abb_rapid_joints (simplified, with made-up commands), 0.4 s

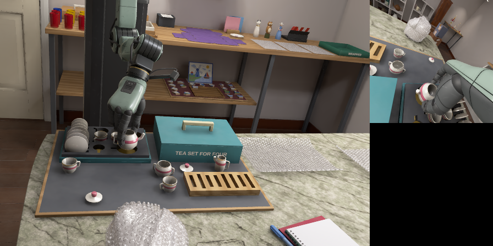R joints -1 1 106 -24 -78 39, 573 -54 76, 0 0 -100, 78 -63 0, 32, tips 19 20 149, 19 89 150, 8 54 76, -13 52 67. Torso joints 694. Base. Camera 1435 -238 557, -84 34 -43, 31 94 14
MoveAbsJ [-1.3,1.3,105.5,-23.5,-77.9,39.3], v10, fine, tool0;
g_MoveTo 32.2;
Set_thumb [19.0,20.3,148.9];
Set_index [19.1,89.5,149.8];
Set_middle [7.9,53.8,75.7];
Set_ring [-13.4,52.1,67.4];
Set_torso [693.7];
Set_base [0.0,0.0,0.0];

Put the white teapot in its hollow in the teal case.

MoveAbsJ [-0.8,1.2,104.3,-22.7,-76.5,40.2], v30, fine, tool0;
g_MoveTo 16.8;
Set_thumb [19.6,32.0,147.5];
Set_index [20.9,78.8,148.7];
Set_middle [7.9,53.8,75.6];
Set_ring [-13.4,52.2,67.5];
Set_base [0.1,0.0,0.0];
